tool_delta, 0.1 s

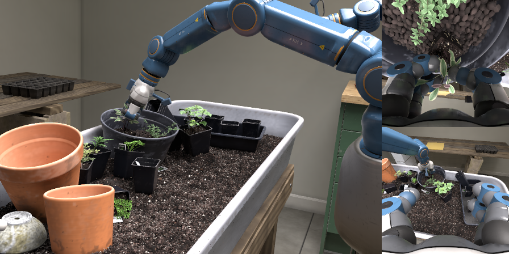R 289 49 1337, -93 31 21, 23 4 97, 78, tips 0 -51 116, 15 49 117, -15 49 117. L -163 305 1296, -43 90 7, 1 8 -100, 9, tips 0 16 107, 17 -16 110, -15 -15 108. Camera 455, 1 25 97, 100 -6 0

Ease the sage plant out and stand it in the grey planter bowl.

R500500500500500500501t500500500i500501500m500500500 L502500504499497493496t500498498i499502500m500501500
